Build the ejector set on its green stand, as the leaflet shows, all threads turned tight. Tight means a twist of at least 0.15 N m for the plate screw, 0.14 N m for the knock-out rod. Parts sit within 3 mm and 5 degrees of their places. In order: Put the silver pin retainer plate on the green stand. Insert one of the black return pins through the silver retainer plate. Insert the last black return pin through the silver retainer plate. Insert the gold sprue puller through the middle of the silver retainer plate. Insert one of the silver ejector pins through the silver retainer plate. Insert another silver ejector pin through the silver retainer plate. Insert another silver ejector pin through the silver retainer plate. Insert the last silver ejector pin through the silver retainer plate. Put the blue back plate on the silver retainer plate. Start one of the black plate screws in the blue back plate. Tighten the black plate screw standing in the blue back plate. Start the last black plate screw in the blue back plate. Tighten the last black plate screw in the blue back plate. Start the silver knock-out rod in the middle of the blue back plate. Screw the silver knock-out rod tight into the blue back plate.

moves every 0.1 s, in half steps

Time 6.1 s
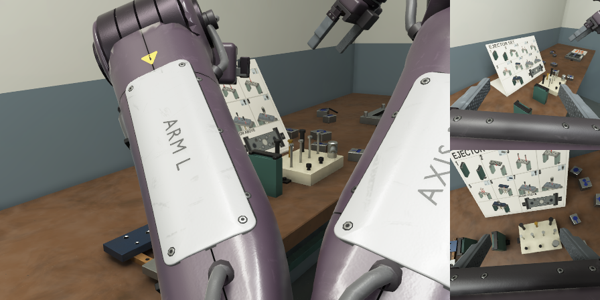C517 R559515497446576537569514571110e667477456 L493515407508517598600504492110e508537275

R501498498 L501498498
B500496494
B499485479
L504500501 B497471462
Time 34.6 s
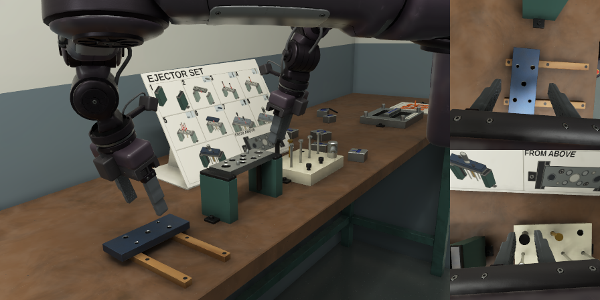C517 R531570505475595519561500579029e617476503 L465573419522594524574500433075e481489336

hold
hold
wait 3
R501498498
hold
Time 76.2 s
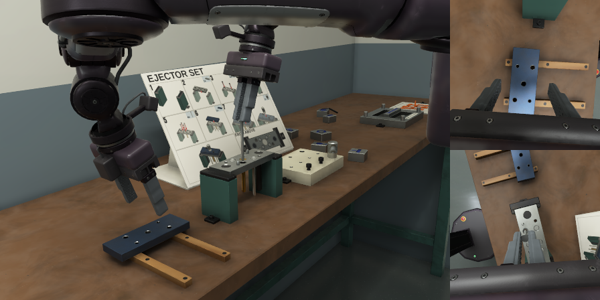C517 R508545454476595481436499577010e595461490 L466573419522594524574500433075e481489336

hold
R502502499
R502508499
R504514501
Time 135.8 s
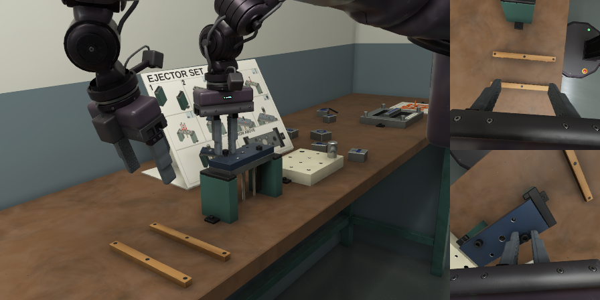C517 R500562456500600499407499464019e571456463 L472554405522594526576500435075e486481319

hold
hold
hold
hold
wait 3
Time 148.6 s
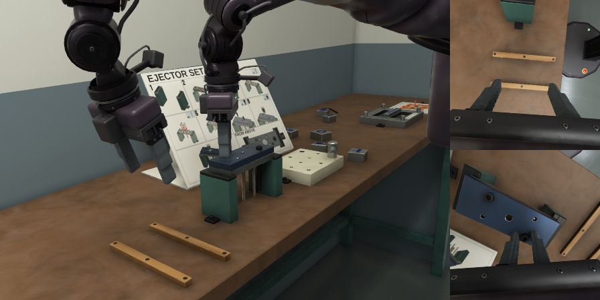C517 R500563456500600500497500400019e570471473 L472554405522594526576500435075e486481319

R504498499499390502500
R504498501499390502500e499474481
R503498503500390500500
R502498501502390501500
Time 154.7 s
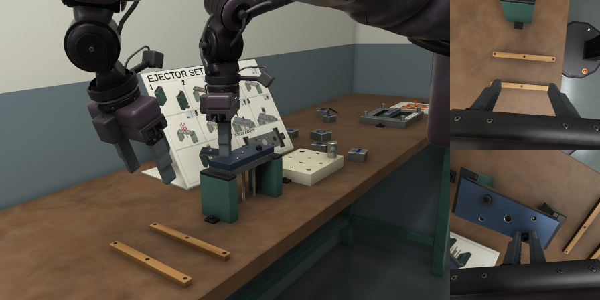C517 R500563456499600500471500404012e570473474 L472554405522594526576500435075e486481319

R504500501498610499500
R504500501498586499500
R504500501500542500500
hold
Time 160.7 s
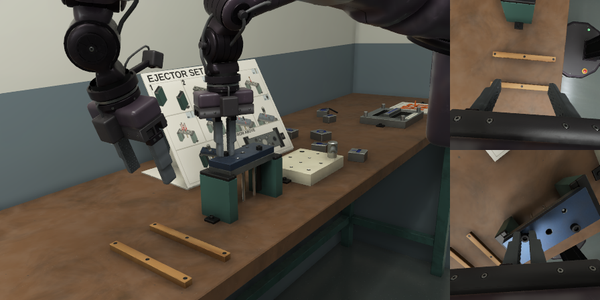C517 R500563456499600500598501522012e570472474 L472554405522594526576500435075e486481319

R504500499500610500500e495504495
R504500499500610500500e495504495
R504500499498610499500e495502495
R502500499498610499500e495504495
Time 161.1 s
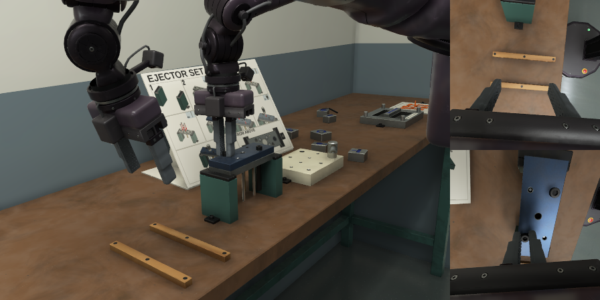C517 R500563456499600500582500442012e570472474 L472554405522594526576500435075e486481319

R502500499500610500500e493506494
R502500499500610500500e495502495
R502500499498610499500e495506497
R502500499498610499500e497506497
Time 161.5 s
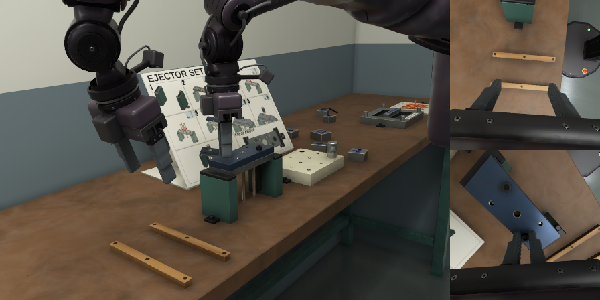C517 R500563456500600500512500401012e570472474 L472554405522594526576500435075e486481319

R502500499500610500500
R504500499500610500500e497518503
R504500499498610499500e499508502
R504500499498584499500
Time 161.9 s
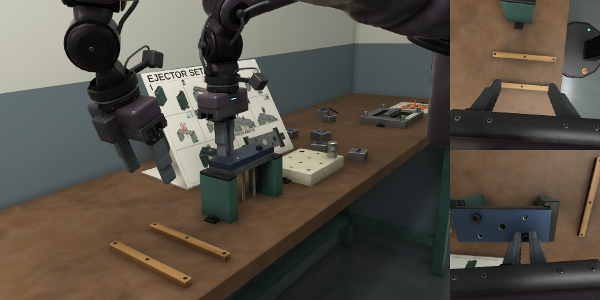C517 R500563456500600500437500422012e570474474 L472554405522594526576500435075e486481319

R504498499500542500500
hold
hold
R502498499499500502523
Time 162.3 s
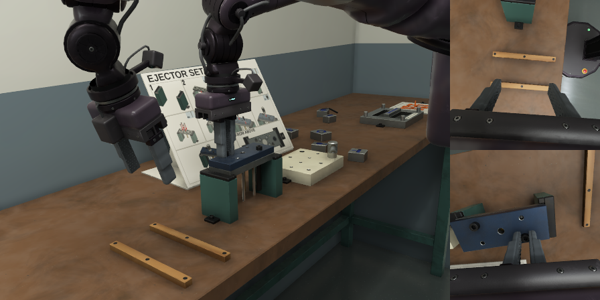C517 R500563456500600500429500429012e570475475 L471554405522594526576500435075e486481319

hold
hold
R504498501500500500500
R504500501
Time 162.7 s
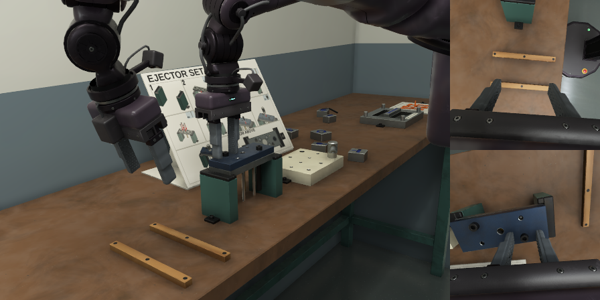C517 R500563455499600500429499429035e570475475 L472554405522594526576500435075e486481319

hold
R504498501500492500500
R504498501500454500500
R504498501500412500500e496478484
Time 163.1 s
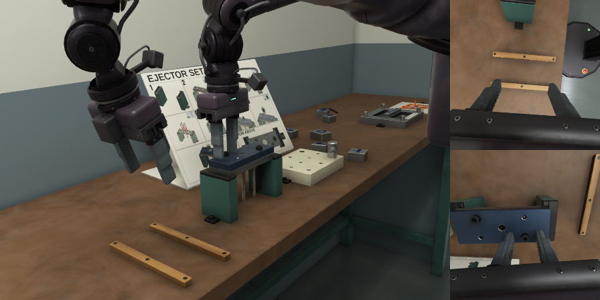C517 R500563456500600500440500420035e570474474 L472554405522594526576500435075e486481319

R502496499500394500500
R502496499499392502500
R504496499499390502500e497472481
R507492504500394500500
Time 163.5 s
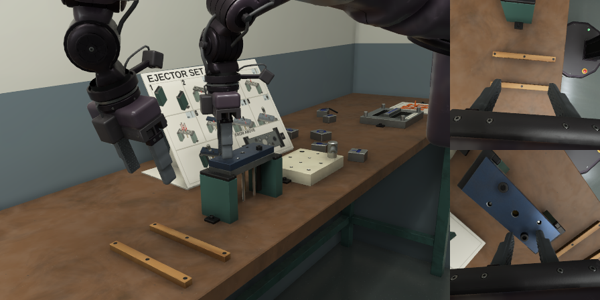C517 R500563455500600500528500404035e570467471 L472554405522594526576500435075e486481319

R518478511502420501500
R531466523499448502500
R556476546500460500500
R578496563500462500500e559468543
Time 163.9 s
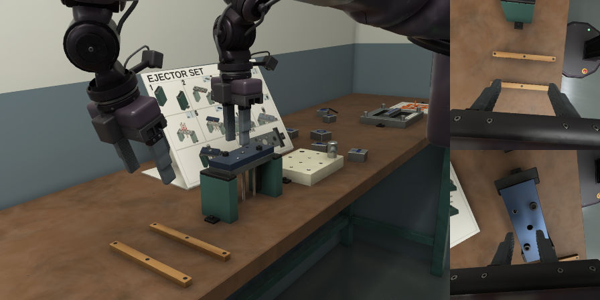C517 R508558463500600500564500423035e577460475 L471554405522594526576500435075e486481319

R589506570500462500500e566476549
R589506570500462500500e569498558
R587508569500462500500e574516564
R585508569500460500500e577524560
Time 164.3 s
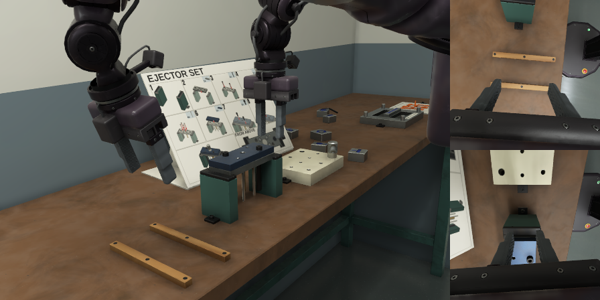C517 R527560478499600500584501445035e594458488 L472554405522594526576500435075e486481319

R585506569500460500500e580530555
R587506569500462500500e581528545
R589508570501462498500e581526537
R587508569502460499500e580524528
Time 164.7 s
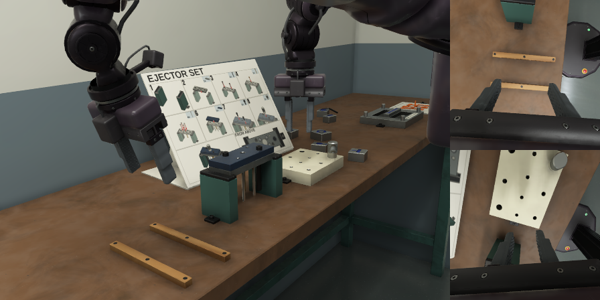C517 R546562494499600499596500472035e613463498 L472554405522594526576500435075e486481319

R587508569500460500500
R586508567500462500500e579522515
R584512566502462501500e574530512
R579524561502460501500
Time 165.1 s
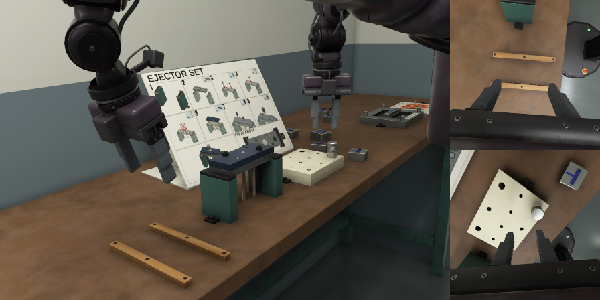C517 R564564509499600500600501501035e632469502 L472554405522594526576500435075e486481319

R551544541500460500500e533534507
R522560516500462500500e503544511
R505560503501472498500e491542512
R501550498502482499500
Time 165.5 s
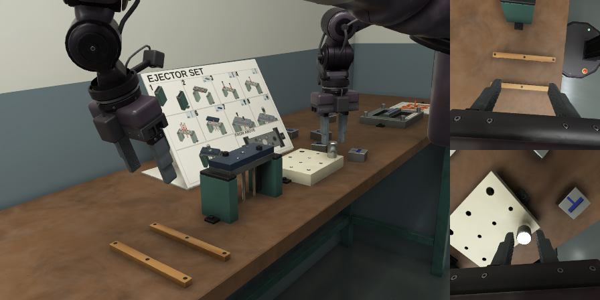C517 R569577513500600499597500525035e637477504 L472554405522594526576500435075e486481319

R501528498502490501500
hold
hold
hold
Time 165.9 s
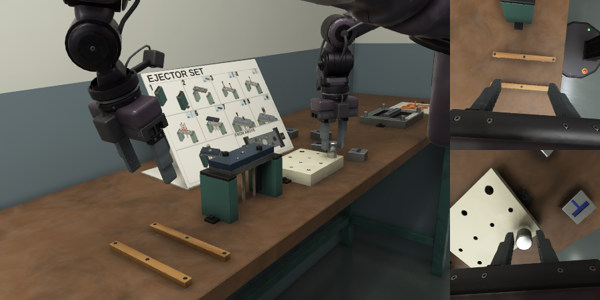C517 R569579513499600500596501528035e636479504 L472554405521594526576500435075e486481319

hold
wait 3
R501498498
hold
hold
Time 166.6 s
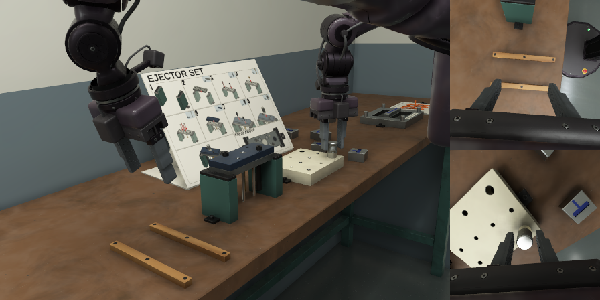C517 R569579513499600500596501528035e636479504 L472554405522594526576500435075e486481319

R501500498
hold
R502498499500500500465
R503494497
R501492496
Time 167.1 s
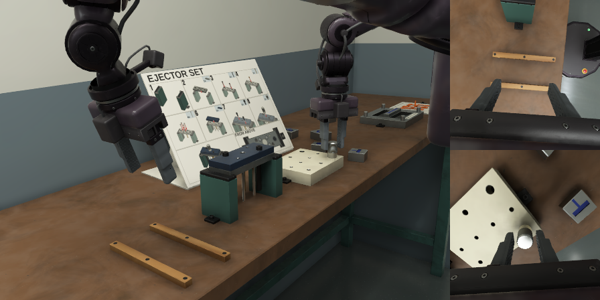C517 R569579512500600500596500528035e636479504 L472554405522594526576500435075e486481319

hold
hold
hold
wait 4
R502494499500498500500
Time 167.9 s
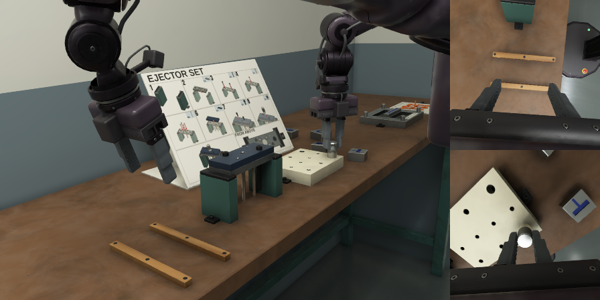C517 R568578512500600500596500528023e636479504 L472554405521594526576500435075e486481319

R502470499500484500500
R502440501500468500500
R501412498500462500500
R497400495500462500500
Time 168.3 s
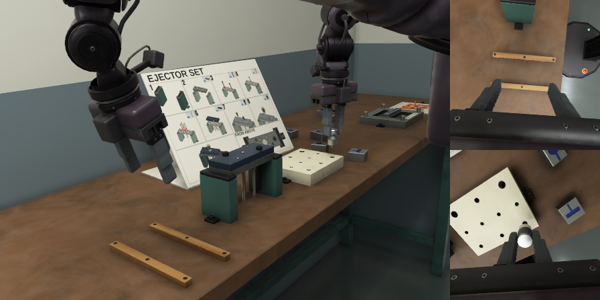C517 R568567513500600500589501547023e639475503 L472554405522594526576500435075e486481319

R482406481500462500500
R464424465500460500500e467456491
R444456447500460500500e442460493
R427482435500462500500e423472494
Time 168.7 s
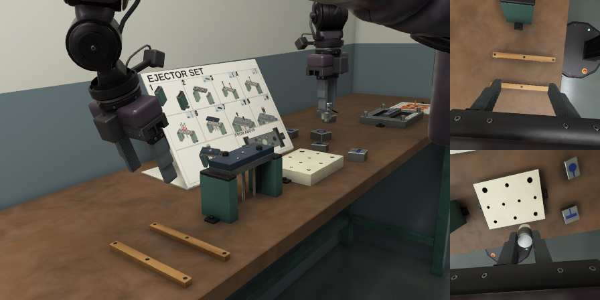C517 R561551506499600500571501571023e633466501 L472554405521594526576500435075e486481319

R422496429500462500500e415480492
R422498429499462502500e414484487
R426498430499462502500e413486483
R426498430499462502500e411488476
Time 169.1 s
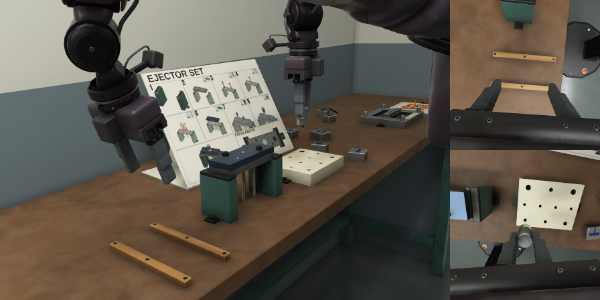C517 R545551492500600500550500586023e615462498 L471554405522594526576500435075e486481319

R425498432500462500500
R423496432499462502500
R423498432499462502500
R423498432501462502500
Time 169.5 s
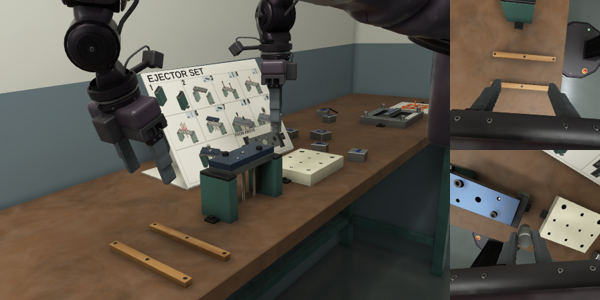C517 R526551475500600499520501598023e597460491 L471554405522594526576500435075e486481319

R426498430500462500500
R430500436500462500500
R449512451499470502500
R469524471499482502500
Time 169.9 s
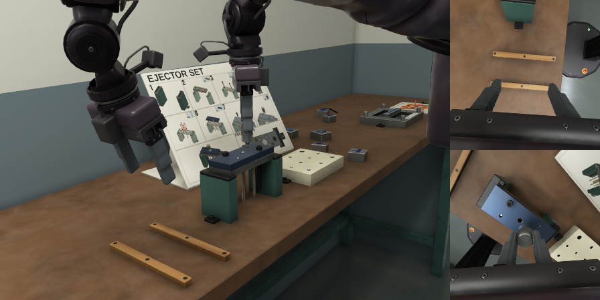C517 R510552461500600500493500600023e581461480 L471554405522594526576500435075e486481319

R489518489499492502500
hold
hold
hold
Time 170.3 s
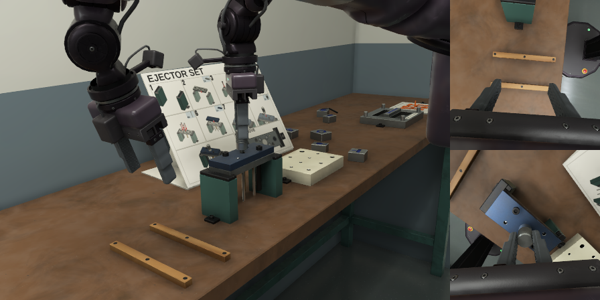C517 R509555460500600499489500599023e579463479 L472554405522594526576500435075e486481319

hold
hold
hold
hold
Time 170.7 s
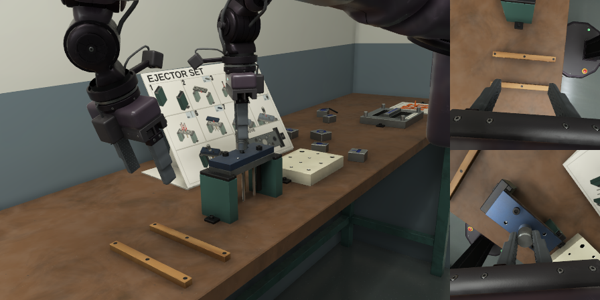C517 R509555460500600500489500599023e579463479 L471554405522594526576500435075e486481319

R506498502
R505498503
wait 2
R504498499
hold
R504500499
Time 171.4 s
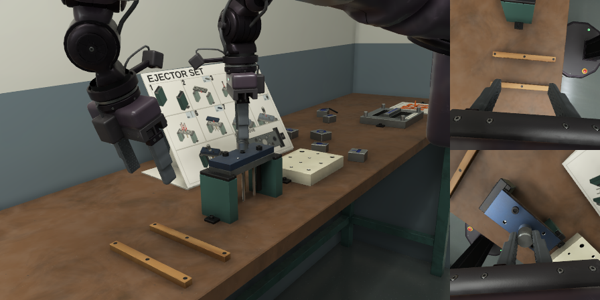C517 R509555460500600500489500599023e579463479 L472554405522594526576500435075e486481319

R505504497
R505506497500524500500e494506498
R507504498500566500500
R505504497500594500500e495518505
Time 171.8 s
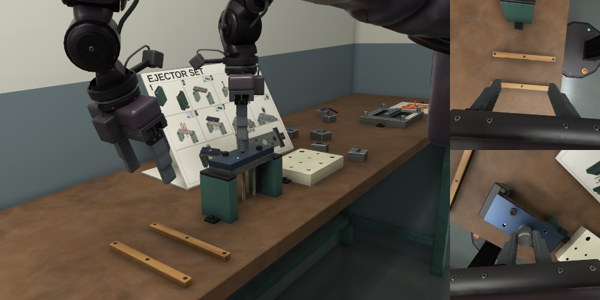C517 R509555460499600500512500599023e579464480 L472554405522594526576500435075e486481319

R505504497498604499500e494512500
R505504497498606499500e494510498
R505504497498606499500e494510498
R505504497498606499500e495504497
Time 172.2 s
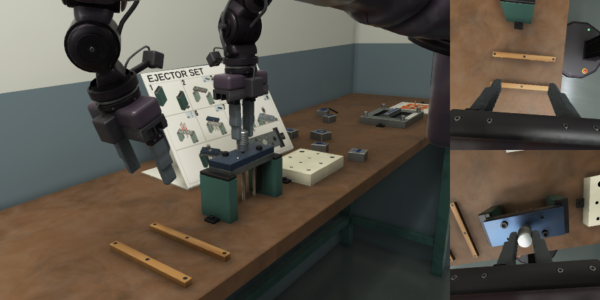C517 R509555460499600500572500569023e579465480 L472554405522594526576500435075e486481319

R505504497498606499500e494506498
R503504497498606499500e495504497
R502504499498606499500e495504497
R502504499498606499500e496506499
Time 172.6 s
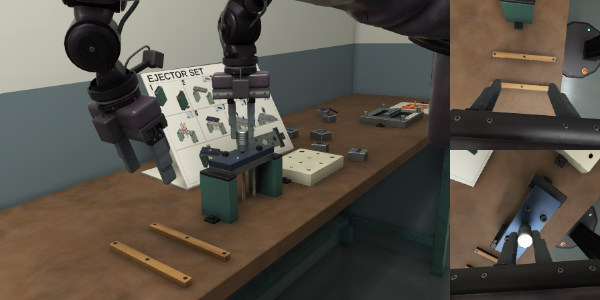C517 R509555460500600500599500487023e578464479 L472554405522594526576500435075e486481319

R502504499498606499500e496508501
R502504499498604499500e496508501
R502504499498606501500e496504499
R502504499498606501500e498504499
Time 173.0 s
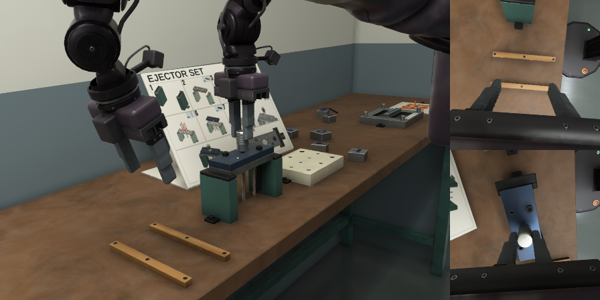C517 R509555460500600500560500420023e578465480 L472554405522594526576500435075e486481319

R502504501498606499500e495504497
R502504501498606499500
R504504501500606500500e498508501
R504504501500606500500
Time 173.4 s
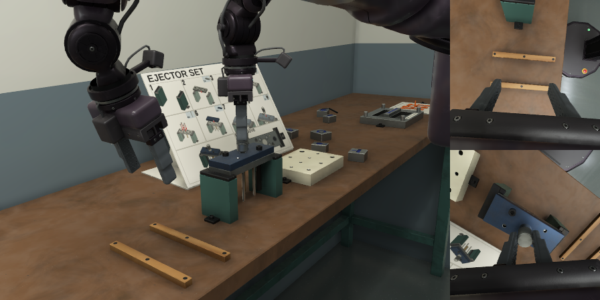C517 R509555460500600500485500401023e578465480 L472554405522594526576500435075e486481319

R504504501500606500500e496522507
R504504501500582500500
R504504501500540500500
hold
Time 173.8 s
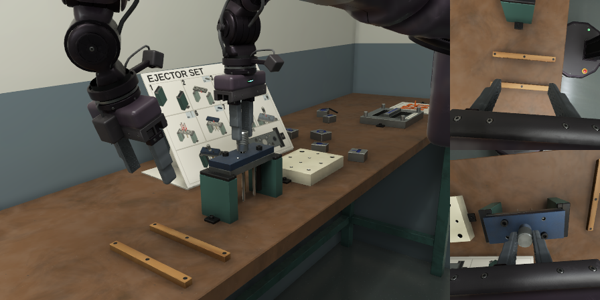C517 R509555460500600500434500424023e578468481 L472554405522594526576500435075e486481319

hold
R504504501500500500510
R504504501500500500507
hold
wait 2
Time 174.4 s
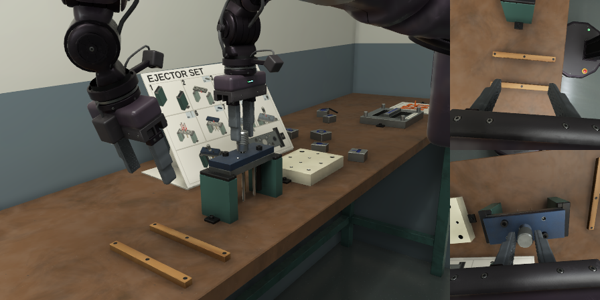C517 R509556460500600500434500425030e578469481 L472554405522594526576500435075e486481319

hold
R504498499499494502500
R504498499499454502500e500488494
R504498499500412500500
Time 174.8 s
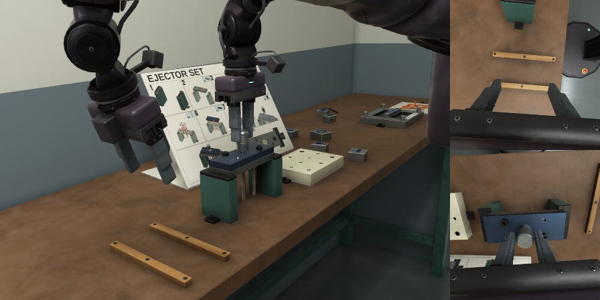C517 R509556460499600500445499416030e579468481 L472554405522594526576500435075e486481319

R502498499500394500500
R502498501500390500500e497474481
R504498501500388500500
R504498499500390500500
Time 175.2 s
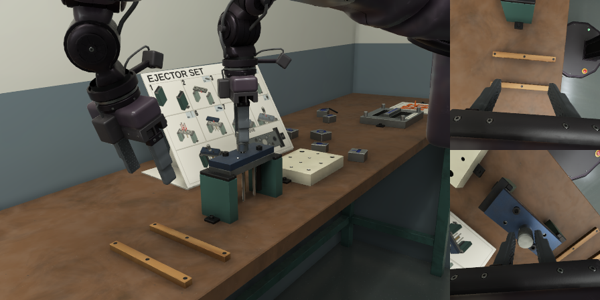C517 R509556460500600500525500403030e579462478 L471554405522594526576500435075e486481319

R504498499499390502500e498472479
R504500501499390502500
R504498501502390501500
R502498499502390501500
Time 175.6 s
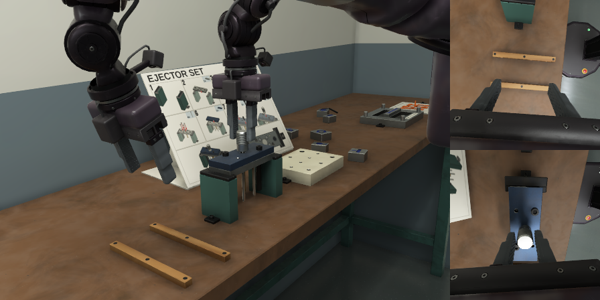C517 R509556460500600500588500453030e579456474 L472554405522594526576500435075e486481319

R502498499499390502500
R504498501499390502500e498496493
R504498501500390500500e495502497
R504500501500390500500e493504496
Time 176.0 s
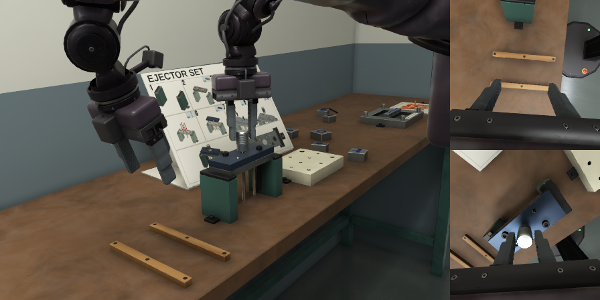C517 R509556460500600500594500534030e579453471 L472554405522594526576500435075e486481319

R502500501499390502500e494504498
R502498499499390502500e496504499
R504498499502390501500e495502497
R504498499502390501500e495502495
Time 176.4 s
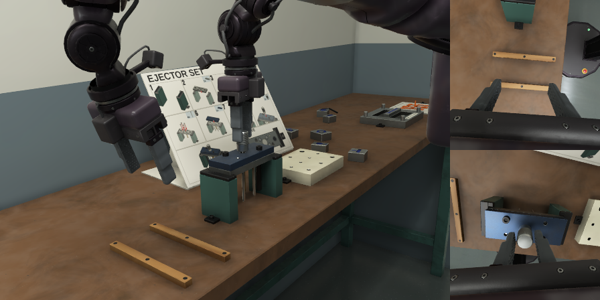C517 R509556460500600500538500593030e579453471 L472554405522594526576500435075e486481319

R504498499500388500500e495504497
R504498499500388500500e496504499
R502498501499390502500e495502497
R502500501500390500500e495502495
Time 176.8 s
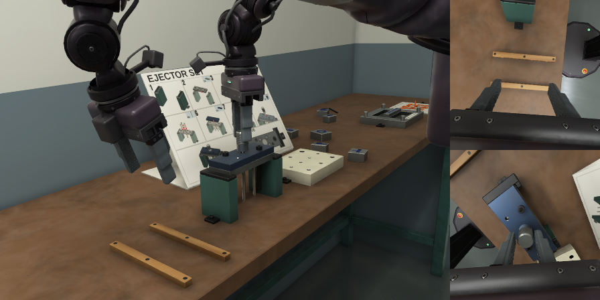C517 R509556460500600500466500594030e579452471 L472554405522594526576500435075e486481319

R504498499500390500500e495504497
R504498499500390500500e496504499
R504498501499390502500e497502497
R504498501499390502500e495500495
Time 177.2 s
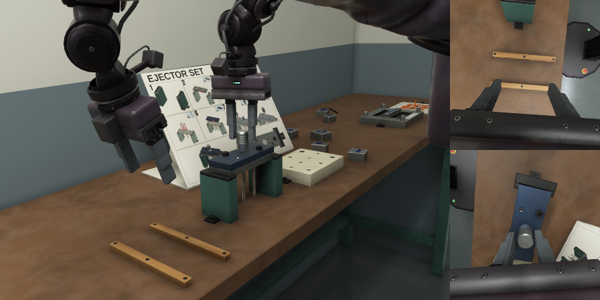C517 R509556460500600500404500528030e579452471 L472554405522594526576500435075e486481319

R502498499500390500500
R502498499502396501500
R504498499500436500500
R504498501500478500500
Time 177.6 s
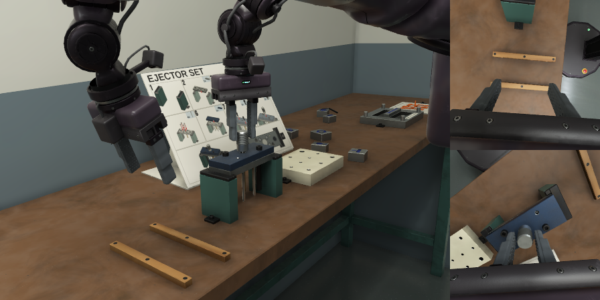C517 R509556459500600500408500460030e579449467 L472554405522594526576500435075e486481319

hold
hold
R502498501500502500470
R502498499
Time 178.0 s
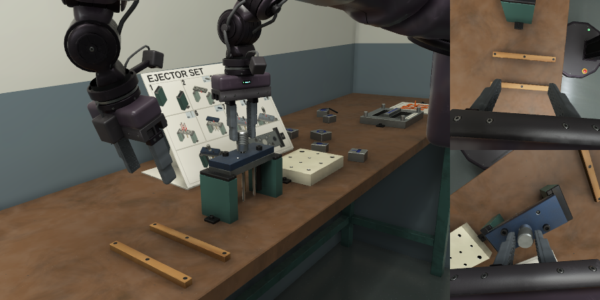C517 R509556460500600500409500459030e579449467 L472554405522594526576500435075e486481319

hold
R504500499
hold
hold
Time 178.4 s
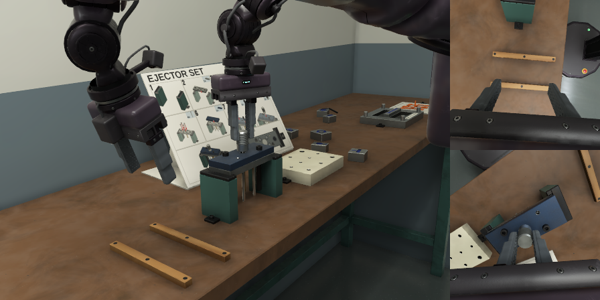C517 R509556460500600500409500459023e579449466 L472554405522594526576500435075e486481319

R504500501499508502500
R504500501499546502500
R504500501500588500500
R504500501498606499500
